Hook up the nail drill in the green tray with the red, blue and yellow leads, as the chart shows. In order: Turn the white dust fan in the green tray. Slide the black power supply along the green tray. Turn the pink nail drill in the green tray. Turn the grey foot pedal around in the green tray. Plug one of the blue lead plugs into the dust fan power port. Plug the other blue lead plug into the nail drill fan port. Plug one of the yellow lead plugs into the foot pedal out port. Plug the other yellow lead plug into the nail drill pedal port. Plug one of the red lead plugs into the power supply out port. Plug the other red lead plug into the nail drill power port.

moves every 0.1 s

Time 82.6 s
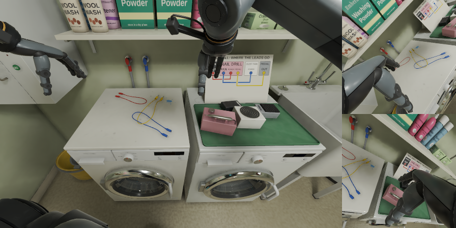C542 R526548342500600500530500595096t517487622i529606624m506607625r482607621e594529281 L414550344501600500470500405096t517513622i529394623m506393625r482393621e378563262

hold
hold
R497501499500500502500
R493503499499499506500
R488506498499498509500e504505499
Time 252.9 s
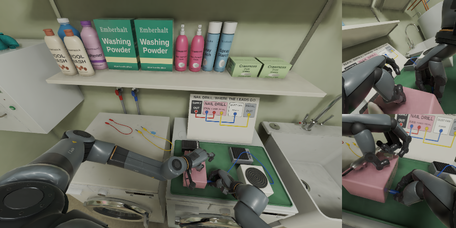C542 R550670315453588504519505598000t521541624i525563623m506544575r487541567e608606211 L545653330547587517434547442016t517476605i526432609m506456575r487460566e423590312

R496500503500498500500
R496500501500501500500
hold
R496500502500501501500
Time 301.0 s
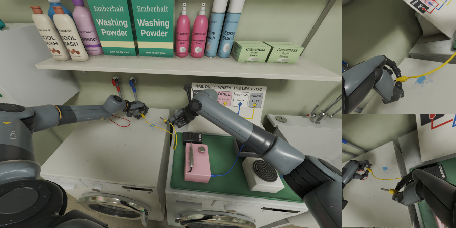C542 R500610360415547476525577559000t522540624i525564623m506544575r487541567e587580281 L456636399517597514445522420001t517468607i525444609m506456564r487458557e397557302

R536467501506497496500 L518457471508502488500
R536467501506497496500 L521458472508502489500
R537468501506497496500 L526460475507501490500
R538469500506497495500e521481491 L530462476506501491500
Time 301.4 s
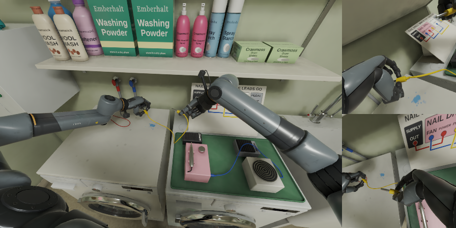C542 R515596360419554478528569567000t522540624i525564623m506544575r487541567e597573279 L465617388532591526448540424002t517468607i525444609m506455563r486457556e388556290

R541473497506497495500 L534464478505501492500
R545476494506497495500 L537466481504501493500
R548482490507497495500 L540468483504501494500
R549487488507497495500 L542469484504501495500
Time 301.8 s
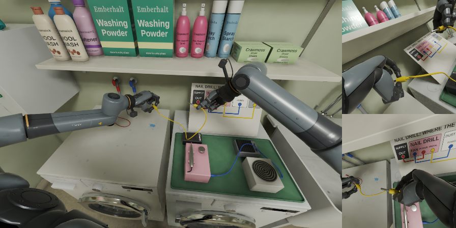C542 R534587358424562481530559575000t522540624i525564623m506544575r487541567e607568272 L481602380542585531452550428002t517468607i525444609m506455563r486457556e387554288

R550493485506497495500 L543472483503500496500
R551496483506497495500 L544474483502500496500
R552498482507497496500 L546478482502501497500e512498519
R552499481507497496500e523494463 L548483482e517502525
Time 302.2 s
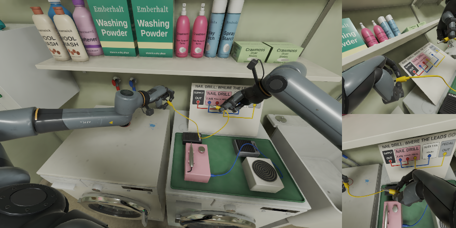C542 R556585352429569485530549582000t522540624i525564623m506544575r487541567e618567258 L501591373546582534454555430002t517468607i525444609m506455563r486457556e391552295

R552499481506497495500 L549488482501500499500e520508528
R551498481506497495500 L550493481500500499500
R550500481506497495500 L551498481499501500500
R551500482507497495500 L551500482499501501500
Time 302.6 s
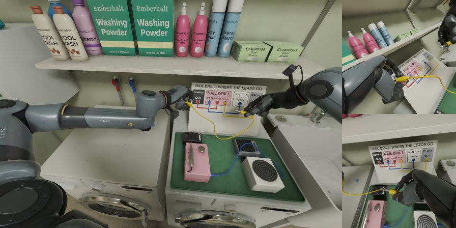C542 R579584344435575489530539587000t522540624i525564623m506544575r487541567e625564242 L522587365547581534454556431002t517468607i525444609m506455563r486457556e402557307

R552502482507497495500 L551503482499500502500e540515530
R552505482506497495500 L551504482499500502500e544513528
R550510483506497495500 L551503482499500501500e548511525
R549515485506497496500 L551504482498500501500
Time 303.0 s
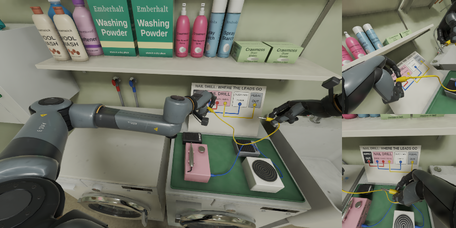C542 R601587337441581494528528592000t522540624i525564623m506544575r487541567e629561228 L544589358545583532453553430002t517468607i525444609m506455563r486457556e420563319

R547519487506498496500 L551504483
R546524488505498495500 L550507484499501501500
R543528490505498496500 L549510488499501501500e550506509
R541531492505498496500 L548515492498500501500
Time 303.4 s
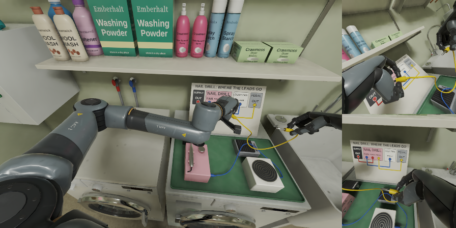C542 R621597332446584499526518595000t522540624i525564623m506544575r487541567e629563220 L566592352544585530451550429002t517468607i525444609m506455563r486457556e442568325

R538533495505498496500 L545520496498500501500
R534534498504498497500 L541525500499501501500
R527535504503499497500 L537528505499501501500
R520535511502499498500 L533530509499500501500e534510492
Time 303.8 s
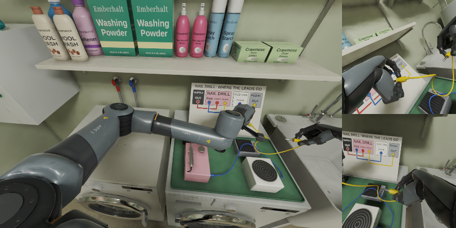C542 R636612332450586503524511596000t522540624i525564623m506544575r487541567e628570221 L585603351542586527450547428002t517468607i525444609m506455563r486457556e460573324

R512533517502500498500 L530532511499500501500e532508491
R507531519 L528533512498500500500
R503528520 L527534513498501500500
R501526521 L526533513499501501500
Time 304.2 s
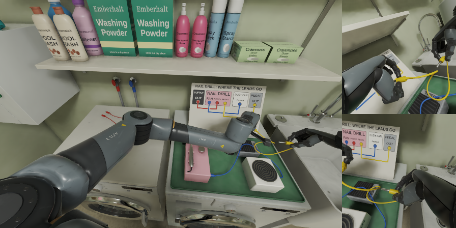C542 R640625339451587504524509597000t522540624i525564623m506544575r487541567e625577231 L598617355541588525449545427002t517468607i525444609m506455563r486457556e475577319

R501525521500500500500 L523530511499500501500
R501521518 L519524509
R500512511 L510514506
R499504503
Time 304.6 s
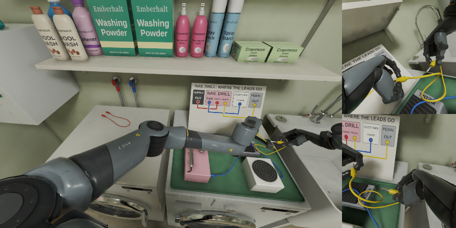C542 R640634347450587504524509597000t522540624i525564623m506544575r487541567e620581241 L606627359540589524448543426002t517468607i525444609m506455563r486457556e486581312

L498500501
hold
R500499500
hold
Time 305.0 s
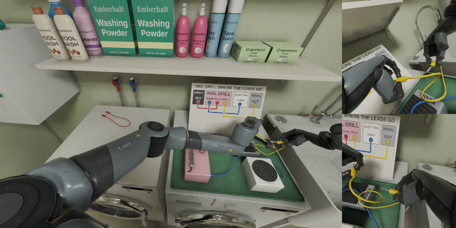C542 R640634347451587504524509597000t522540624i525564623m506544575r487541567e621582241 L606627359540588524448544426002t517468607i525444609m506455563r486457556e486581313

hold
hold
hold
R506508498502497502500 L500498500t503493498
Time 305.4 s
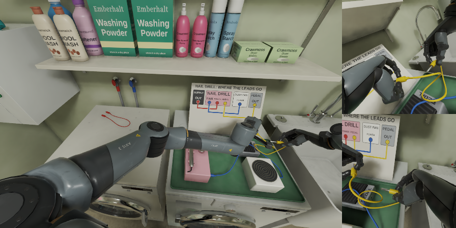C542 R640634347451587504524509597000t522540624i525564623m506544575r487541567e621581241 L606627359540588524448543426002t517468607i525444609m506455563r486457556e486581313

R512518497505494504500 L500498500
R511524498505494504500 L500498501
R507526499503496503500 L500498501
R498525500 L500497500
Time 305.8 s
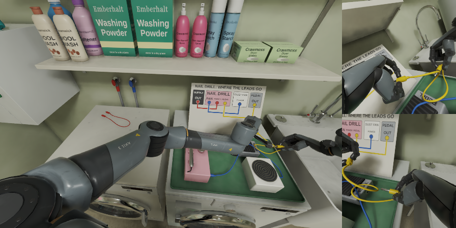C542 R644643346446584505516504599000t522540624i525564623m506544575r487541567e616584249 L605626359540588524448543426002t517468608i525444609m506455563r486457556e485581313

R490522500500499500500 L499497499
R484517500 L499497499e501495503
R481512502 L500497499
R480507502e503507486 L500497500
